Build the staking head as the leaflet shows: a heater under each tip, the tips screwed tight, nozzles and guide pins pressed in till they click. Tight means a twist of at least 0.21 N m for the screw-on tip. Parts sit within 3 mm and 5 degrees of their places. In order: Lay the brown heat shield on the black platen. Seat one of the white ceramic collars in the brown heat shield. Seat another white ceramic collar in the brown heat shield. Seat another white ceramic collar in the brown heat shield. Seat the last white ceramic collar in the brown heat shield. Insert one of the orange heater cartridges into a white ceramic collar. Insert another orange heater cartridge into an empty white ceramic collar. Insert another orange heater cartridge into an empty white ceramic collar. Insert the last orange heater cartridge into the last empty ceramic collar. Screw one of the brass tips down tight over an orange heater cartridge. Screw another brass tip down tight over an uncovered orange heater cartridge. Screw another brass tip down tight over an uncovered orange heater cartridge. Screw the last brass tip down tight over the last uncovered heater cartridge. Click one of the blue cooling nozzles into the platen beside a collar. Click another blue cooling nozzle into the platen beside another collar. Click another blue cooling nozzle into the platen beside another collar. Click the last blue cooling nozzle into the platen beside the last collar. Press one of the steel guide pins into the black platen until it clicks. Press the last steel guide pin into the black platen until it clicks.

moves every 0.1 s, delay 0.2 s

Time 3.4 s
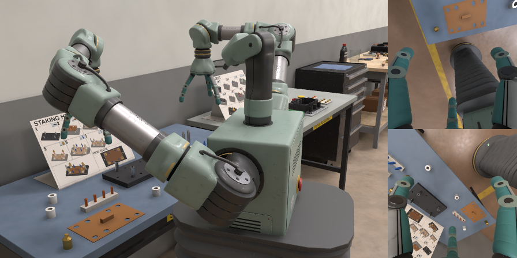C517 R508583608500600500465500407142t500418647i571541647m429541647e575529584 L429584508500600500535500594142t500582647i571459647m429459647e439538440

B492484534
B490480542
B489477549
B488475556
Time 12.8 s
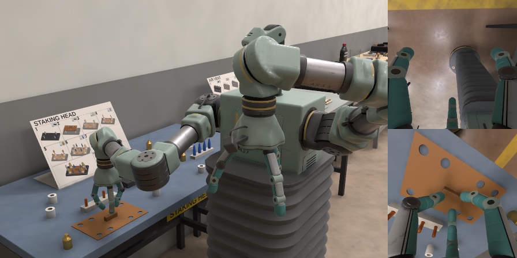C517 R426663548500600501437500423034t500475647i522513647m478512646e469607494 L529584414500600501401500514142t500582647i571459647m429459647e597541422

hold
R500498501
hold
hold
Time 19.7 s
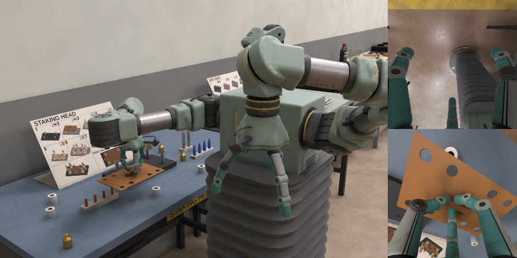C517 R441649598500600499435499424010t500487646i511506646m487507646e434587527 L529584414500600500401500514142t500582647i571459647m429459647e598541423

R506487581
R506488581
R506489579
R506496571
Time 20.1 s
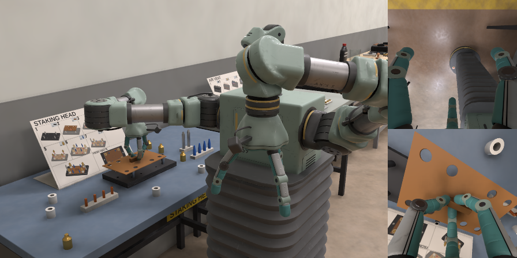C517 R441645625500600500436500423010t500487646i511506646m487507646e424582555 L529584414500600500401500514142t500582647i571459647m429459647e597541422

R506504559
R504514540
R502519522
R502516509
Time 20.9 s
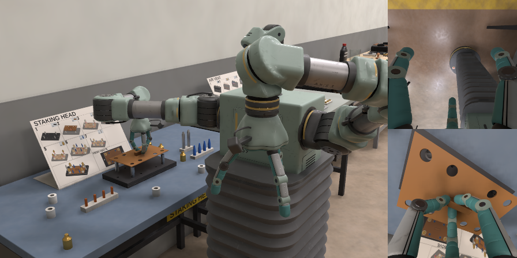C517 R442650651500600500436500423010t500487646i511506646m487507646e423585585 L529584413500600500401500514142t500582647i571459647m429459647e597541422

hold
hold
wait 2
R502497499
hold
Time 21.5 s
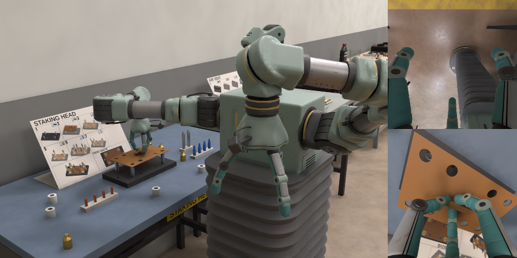C517 R442650651500600500436500423010t500487645i511506646m487507646e423585585 L529584414500600500401500514142t500582647i571459647m429459647e597541422

hold
R501498500
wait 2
R501502500498500501500
R501505500497501501500
R502505501
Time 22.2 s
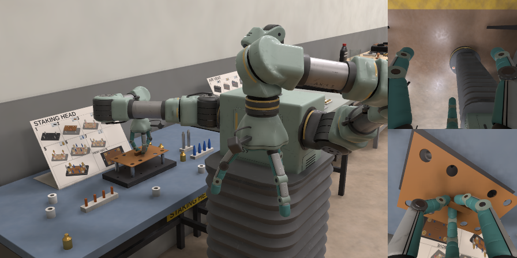C517 R442650651500600500436500423010t500487645i511506646m487507646e423585585 L529584414500600500401500514142t500582647i571459647m429459647e597541422

hold
Rt500520488i471486478
hold
hold
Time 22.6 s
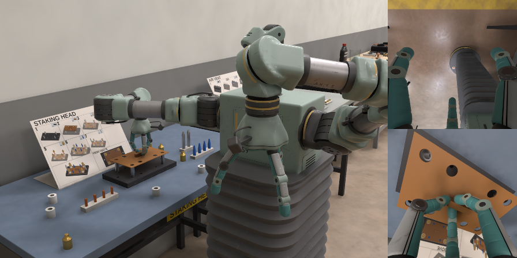C517 R442652651499600498435498424010t500487645i511506646m487507646e423585587 L529584414500600500401500514142t500582647i571459647m429459647e597541422

R501499499
R501501500
R502504500
R502505500
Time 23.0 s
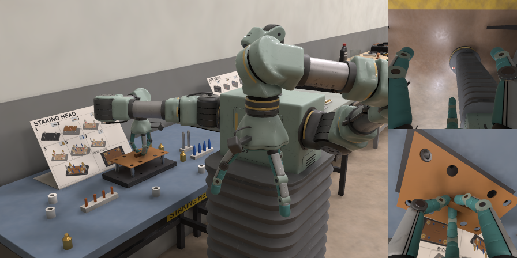C517 R442652651499600498435498424010t500487645i511506646m487507646e423585586 L529584414500600500401500514142t500582647i571459647m429459647e597541422

R502505500
R501505500
R501504500
hold
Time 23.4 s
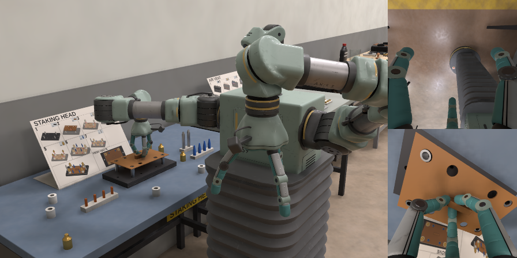C517 R442655651499600498435498424010t500487645i511506646m487507646e424586587 L529584414500600500401500514142t500582647i571459647m429459647e597541422

hold
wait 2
R502500500
R502502500
R502504500501499501500
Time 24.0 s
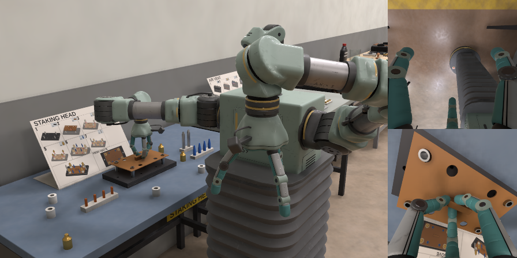C517 R442656651499600498435498424010t500488645i511506646m487507646e424587587 L529584414500600500401500514142t500582647i571459647m429459647e597541422

R501505500
R501505500
R501505500500500500500
R501505500
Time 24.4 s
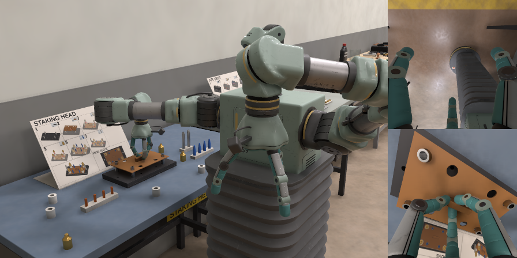C517 R442657651499600498436498423010t500488645i511506646m487507646e423588587 L529584414500600500401500514142t500582647i571459647m429459647e597541422

R502505500
R502505500
R502505500
R501505500
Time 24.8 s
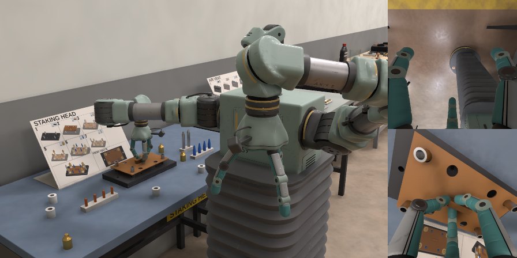C517 R442660651499600498436498423010t500488645i511506646m487507646e424589587 L529584414500600500401500514142t500582647i571459647m429459647e597541422

R501505500
R501505500i471486477m529486478
R502505500
R502505500
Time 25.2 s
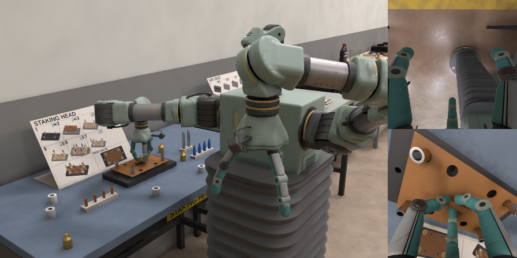C517 R442662651499600498436498423010t500488645i511506646m487507646e424590587 L529584414500600500401500514142t500582647i571459647m429459647e597541422

R501505500
R501504500
hold
hold
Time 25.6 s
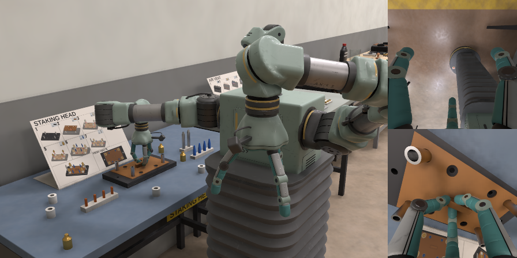C517 R442665651499600498436498423010t500488645i511506646m487507646e424591587 L529584414500600500401500514142t500582647i571459647m429459647e597541422

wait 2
R501500500t500510495i484492491m516492491
Rt500499500i499500500m501500500
Rt500498500i501501500m499501500
Rt500498500i502501500m498501500
Rt500497500i502501500m498501500
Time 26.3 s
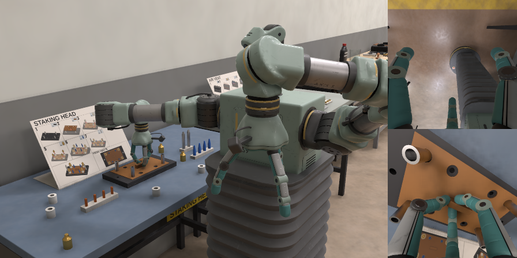C517 R442665651499600498436498423013t500486646i512507647m486508646e424591587 L529584414500600500401500514142t500582647i571459647m429459647e597541422

Ri502501500
Ri502502500m498501500
Ri502502500
R501492500t500492500i509505500m493504500
R501477499t500490501i510506500m492505500
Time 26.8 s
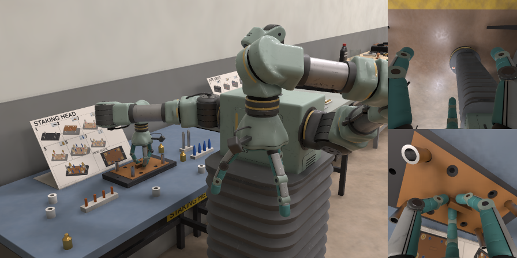C517 R442665651499600498436498423019t500483645i514508646m484509646e424591587 L529584414500600500401500514142t500582647i571459647m429459647e597541422

R493465494t500490501i509505501m492505501
R481461483t500493501i506504501m494503501
R465467470500499500500
R452477459i502501500
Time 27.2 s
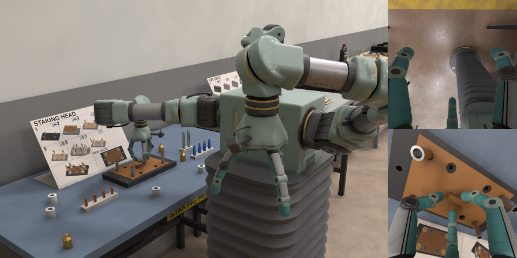C517 R440657649499600499436498423041t500472647i525514647m475514647e423588584 L529584414500600500401500514142t500582647i571459647m429459647e597541422

R442487451500499500500
R438495448500499500500
R436499446500498500500
R437501446
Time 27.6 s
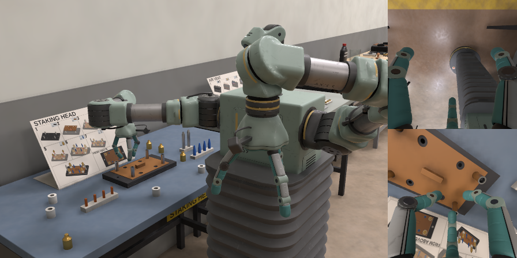C517 R423651634499600499437499423045t500470647i526515647m474515647e422587565 L529584413500600500401500514142t500582647i571459647m429459647e597541422

R436501446500498500500
R436501446
R436501445500498501500 L502499501
R436501445
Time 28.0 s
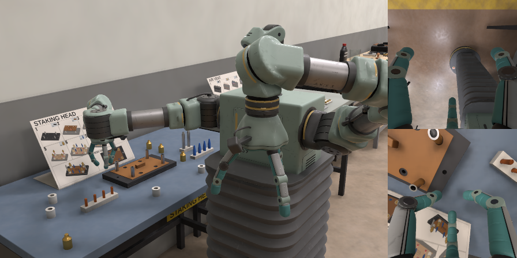C517 R404652618500600499438500421045t500470647i526515647m473515647e424590553 L529584414500600500401500514142t500582647i571459647m429459647e597541422

R436501445500498501500
R436501445
R440505448500498500500
R445510453
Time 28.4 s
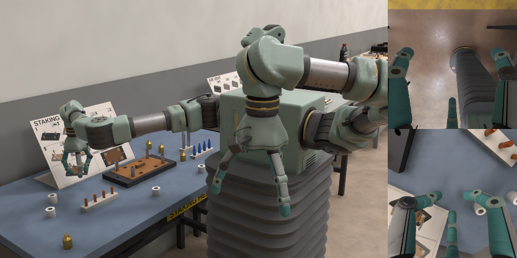C517 R381653596500600500440500420045t500470647i526515647m473515647e427596544 L529584414500600500401500514142t500582647i571459647m429459647e597541422

R458518464
R475524477
R489523490
R497514497
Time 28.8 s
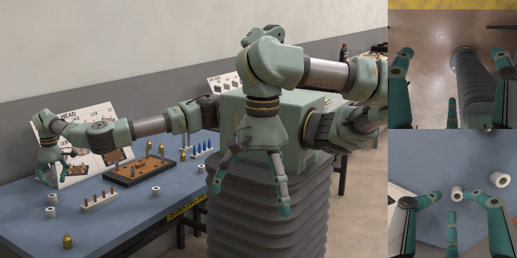C517 R366657583501600500441501419045t500470647i526515647m473515647e426599547 L529584414500600500401500514142t500582647i571459647m429459647e598541422

hold
R501500500
hold
hold
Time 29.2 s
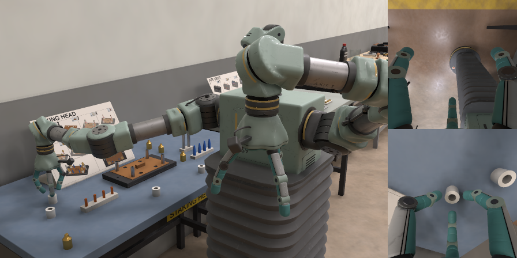C517 R364662581500600500441500419045t500470647i526515647m473515647e427603549 L529584414500600500401500514142t500582647i571459647m429459647e598541422

R502506500
R502514501500499501500
R502518501
R502516500
R502510500
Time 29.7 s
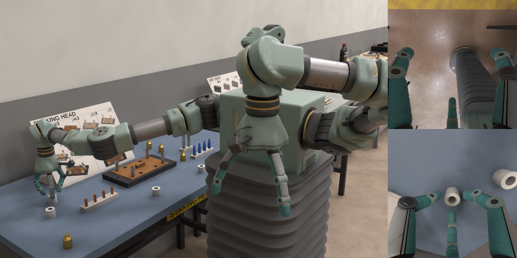C517 R365665581500600500441500419045t500470647i526515647m473515647e427605549 L529584414500600500401500514142t500582647i571459647m429459647e598541423

hold
hold
Rt500505500i496498500m504498500
Ri491495500m505498500
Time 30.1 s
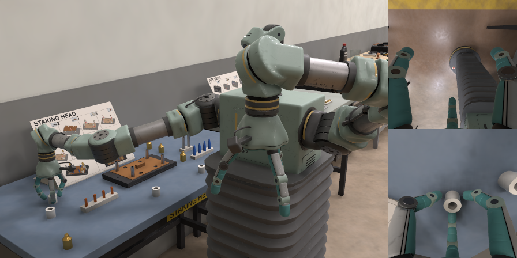C517 R365669581500600500441500419045t500470647i526515647m473515647e427608549 L529584414500600500401500514142t500582647i571459647m429459647e598541423

Rt500505500i496497500m505498500
Rt500505500i495497500m505497500
Rt500505500m505497500
Rt500506498i492495497m507496497
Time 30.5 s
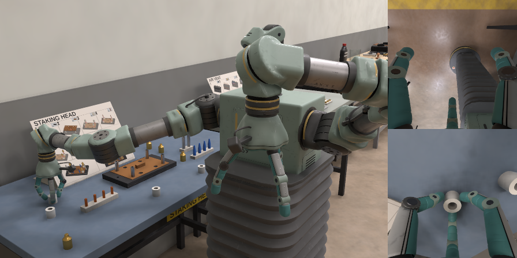C517 R365669581500600500442500419033t500475647i521512647m478513647e427608549 L529584414500600500401500514142t500582647i571459647m429459647e598541423

Rt500511495i485491493m513492493
Rm512493494
Rt500508497i489494495m510494496
Rt500507497m509495496
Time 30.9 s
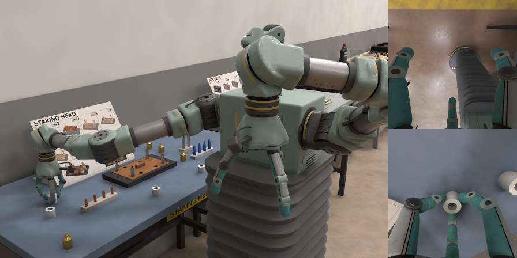C517 R365669581500600500442500419025t500479646i518510646m482510646e427608549 L529584414500600500401500514142t500582647i571459647m429459647e598541423

Ri490495495
Ri491495496
hold
hold
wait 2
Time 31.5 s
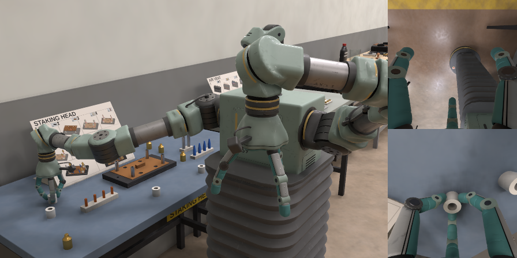C517 R365669581500600500442500419026t500479646i518510646m481511646e427608549 L529584414500600500401500514142t500582647i571459647m429459647e598541423

hold
R502497500
hold
Ri490494495
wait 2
R505488503i489494495m510494495
R510478509
R523472523e499484490
R536473536t500508497m511495495e498481491
R548476548
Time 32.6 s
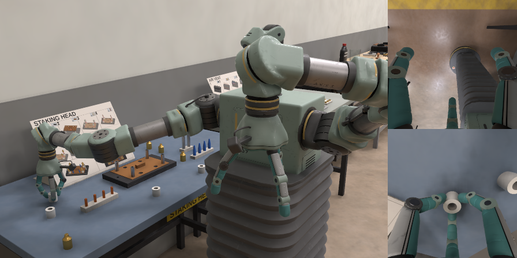C517 R366665583499600500442499419025t500479646i518510646m481510646e427605547 L529584414500600500401500514142t500582647i571459647m429459647e598541423

R555478554
R558478557
R558478558500501499500
R558478558
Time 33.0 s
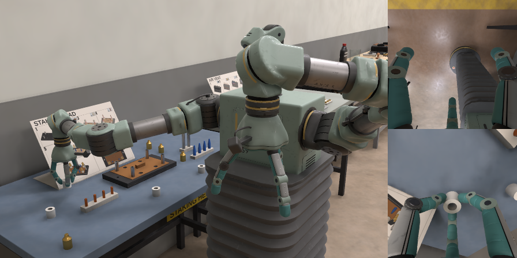C517 R380658599499600500442499419025t500479646i518510646m482511646e426598547 L529584414500600500401500514142t500582647i571459647m429459647e598541423

R558479558
R558479558
R557479556501500499500
R552483551
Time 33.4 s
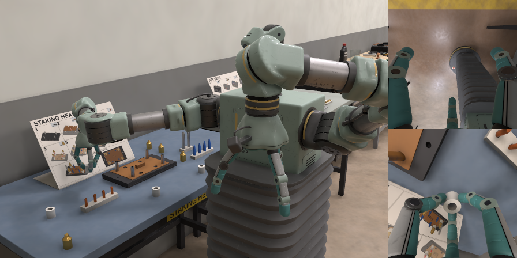C517 R398651619499600499441499419025t500479646i518510646m482511646e423590556 L529584414500600500401500514142t500582647i571459647m429459647e597541423

R543489542
R530500529
R518510517
R508511507
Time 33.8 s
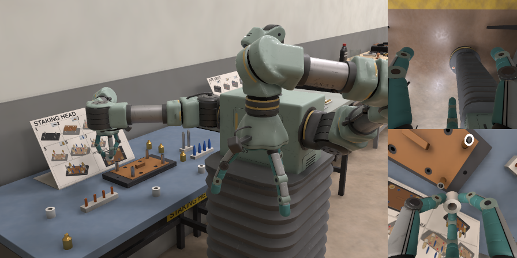C517 R411647634500600500441500419025t500479646i518510646m482511646e422586566 L529584414500600500401500514142t500582647i571459647m429459647e597541422

hold
hold
R502499500
hold
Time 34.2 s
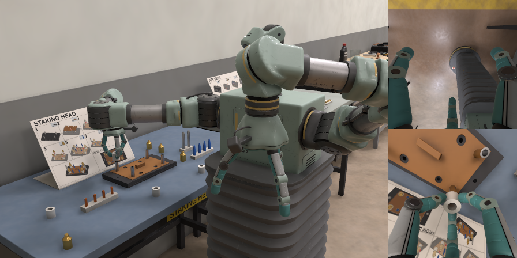C517 R415650639500600500441500419025t500479646i518510646m482511646e422587570 L529584414500600500401500514142t500582647i571459647m429459647e597541422

hold
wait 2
R500499500
hold
hold
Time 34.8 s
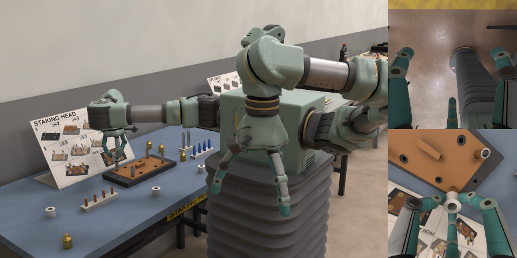C517 R416650639500600500441500419025t500479646i518510646m482511646e422587570 L529584414500600500401500514142t500582647i571459647m429459647e597541422

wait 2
R502501500m510494496
R502503499
R502505499
R502505499
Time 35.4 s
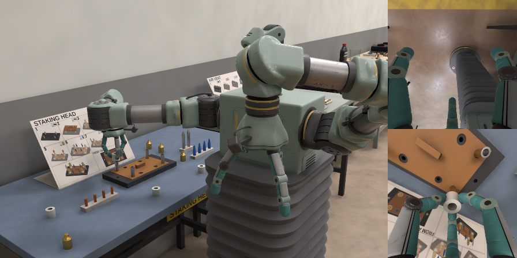C517 R415651639500600500441500419025t500479646i517510646m481510646e422588570 L529584414500600500401500514142t500582647i571459647m429459647e597541422

R502505500
R502505500
hold
Rt500507497i490494495m509495495
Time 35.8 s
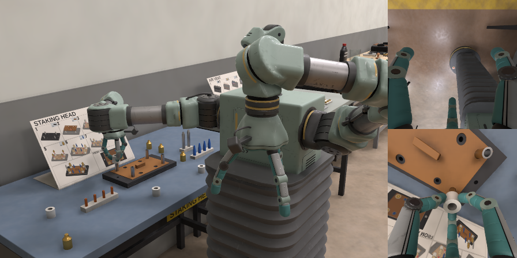C517 R416653638500600500441500419025t500479646i517510646m481510646e422589569 L529584414500600500401500514142t500582647i571459647m429459647e597541422

hold
hold
R501506500
R501514500t500509496i488493494m512494495
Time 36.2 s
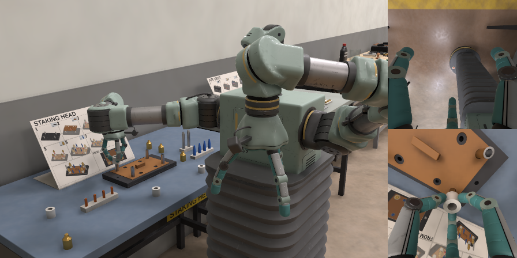C517 R416654639500600500441500419025t500479646i517510646m481510646e422590569 L529584414500600500401500514142t500582647i571459647m429459647e597541422

R501520500i487493494
R501520500i487493493
R502516500m512493494
R502510500t500507497i490494495m509495496
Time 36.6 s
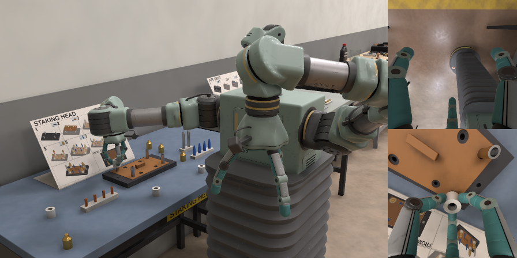C517 R415659639500600500441500419025t500480646i517510646m481510646e422594570 L529584414500600500401500514142t500582647i571459647m429459647e597541422

R502505500t500502499i497498499m503498499
Rt500499500i501500500m500501500
Rt500498500i502501500m498501500
Rt500497500i503502500m497502500
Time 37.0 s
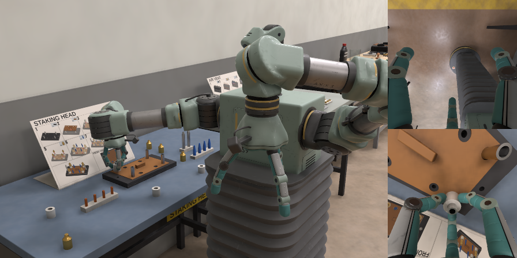C517 R416662639500600500441500419027t500478646i518510646m480511646e423596570 L529584414500600500401500514142t500582647i571459647m429459647e597541422

Rt500497500i503502500m497502500
Rt500497500i504502500
Ri503502500
Rt500498500
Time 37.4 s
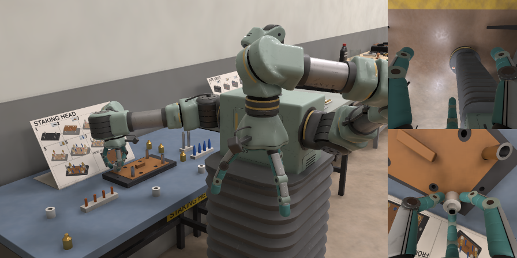C517 R416663639500600500441500419035t500475646i522512646m477513646e423596570 L529584414500600500401500514142t500582647i571459647m429459647e597541422

hold
Rm499501500
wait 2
R501485500t500497500i503502500m497502500
R500472498
R495465489
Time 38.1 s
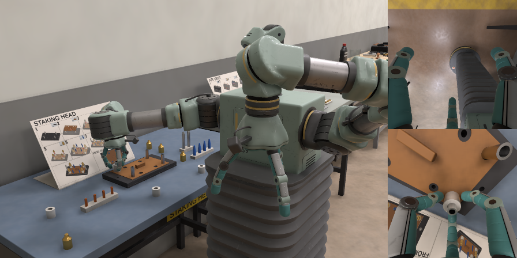C517 R416662639500600500441500419040t500472646i524514646m475514646e423596570 L529584414500600500401500514142t500582647i571459647m429459647e597541422

R488468477
R478478460
R470487446
R464495436
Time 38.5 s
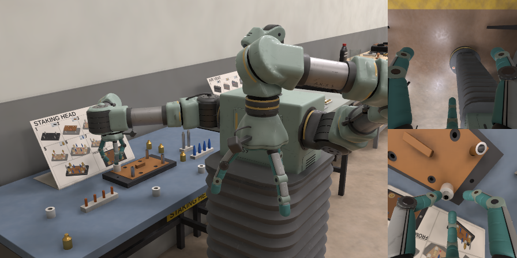C517 R412652632500600501441500419045t500470646i526515646m473515646e423589563 L529584414500600500401500514142t500582647i571459647m429459647e597541422

R462499433
R462500432
R462501432
R462501431499500500500
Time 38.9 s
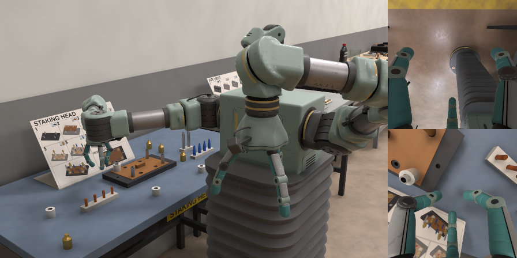C517 R402651613500600501441501419045t500470646i526516646m473515646e425591549 L529584414500600500401500514142t500582647i571459647m429459647e597541422

R462501431
R462501431
R461500431
R461501431
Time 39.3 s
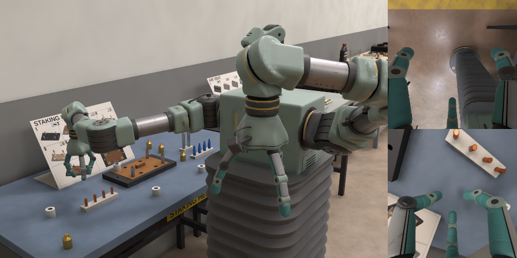C517 R388652587501600500441501419045t500470646i526516646m473515646e431595532 L529584414500600500401500514142t500582647i571459647m429459647e597541423

R462502432e509509484
R466508439e506511491
R472514449e503512497
R482522466e503518501
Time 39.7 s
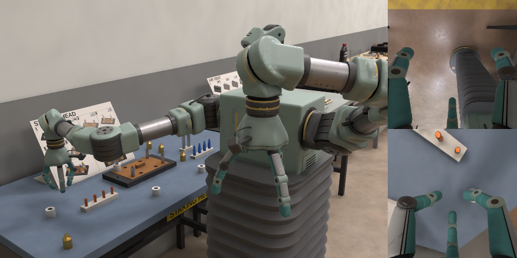C517 R376653564501600501441501419045t500470646i526516646m473515646e435598526 L529584414500600500401500514142t500582647i571459647m429459647e598541423

R491524481
R497518492
hold
R501502500
